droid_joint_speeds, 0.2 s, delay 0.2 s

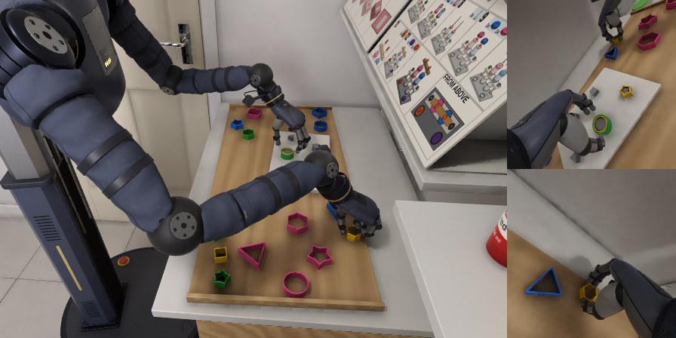R joints 37 26 -43 75 16 -62 46, 646 -227 33, 0 0 -100, 98 -19 0, 30, tips 15 25 125, 23 70 125, 6 70 125, -10 40 66, -22 40 59. L joints 23 20 -31 95 32 -67 -6, 555 102 65, 3 1 -100, -79 61 -2, 54, tips 15 -11 125, 24 -80 125, 6 -80 125, -10 -42 58, -22 -40 52. Torso joints 757. Base. Camera 336 -756 660, 10 78 -62, 99 -13 0

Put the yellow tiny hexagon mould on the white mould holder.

[0.11, -0.05, -0.01, 0.24, 0.07, -0.26, -0.10, 0.86, 0.000, 0.000, 0.000, 0.000, 0.000, 0.000, 0.000, -0.006, -0.003, 0.000, 0.000, -0.009, 0.001, 0.005, -0.007, 0.22, 0.01, 0.22, -0.44, -0.06, 0.05, 0.16, 0.30, 0.000, 0.000, 0.000, 0.000, 0.000, 0.000, 0.000, 0.000, 0.000, 0.000, 0.000, 0.005, 0.000, 0.000, 0.000, -0.001, 0.000, 0.000, 0.00]
